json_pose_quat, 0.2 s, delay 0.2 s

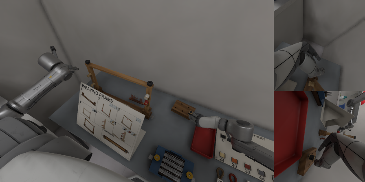R 630 -105 74, 69 45 -57, -55 84 0, 21, tips 14 24 134, 16 77 136, 7 47 80, -11 43 71. L 496 698 233, 82 -4 -57, 36 -73 57, 18, tips 15 -27 134, 16 -75 135, 6 -46 79, -11 -44 71. Base. Head 27 48. Camera 124 38 736, 59 31 -74, 46 -89 0
{"right": {"position": [0.630, -0.105, 0.074], "rotation": [0.444, -0.252, 0.849, 0.131], "gripper": 0.021, "thumb": [0.014, 0.024, 0.134], "index": [0.016, 0.077, 0.136], "middle": [0.007, 0.047, 0.080], "ring": [-0.011, 0.043, 0.071]}, "left": {"position": [0.496, 0.698, 0.233], "rotation": [0.186, 0.829, 0.315, 0.422], "gripper": 0.018, "thumb": [0.015, -0.027, 0.134], "index": [0.016, -0.075, 0.135], "middle": [0.006, -0.046, 0.079], "ring": [-0.011, -0.044, 0.071]}, "base": [0.000, 0.000, 0.000], "head": [0.478, 0.837]}

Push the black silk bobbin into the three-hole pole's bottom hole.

{"right": {"position": [0.642, -0.097, 0.064], "rotation": [0.444, -0.249, 0.851, 0.129], "thumb": [0.014, 0.025, 0.134], "ring": [-0.011, 0.043, 0.070]}, "left": {"index": [0.016, -0.074, 0.135], "middle": [0.006, -0.047, 0.079]}, "head": [0.476, 0.837]}
